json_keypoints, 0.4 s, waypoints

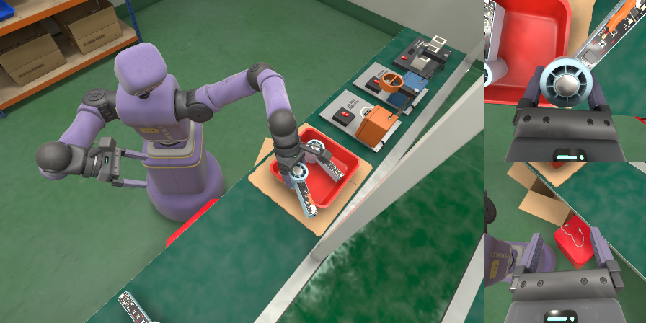R 414 54 196, -12 84 -53, 99 14 0, 68. L 391 446 118, 30 32 -90, 73 -68 1, 57. Camera 753 273 778, -53 4 -85, 3 100 2
{"right": {"points": [428.3, -46.9, 259.4, 370.6, 47.5, 195.5, 457.5, 60.0, 195.9]}, "left": {"points": [354.6, 408.1, 226.3, 419.2, 419.9, 118.8, 362.9, 472.1, 118.2]}}

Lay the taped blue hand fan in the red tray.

{"right": {"points": [428.1, -46.8, 259.5, 370.4, 47.6, 195.6, 457.4, 60.1, 195.9]}, "left": {"points": [311.1, 421.2, 226.7, 362.4, 456.8, 118.9, 300.6, 482.4, 118.8]}}
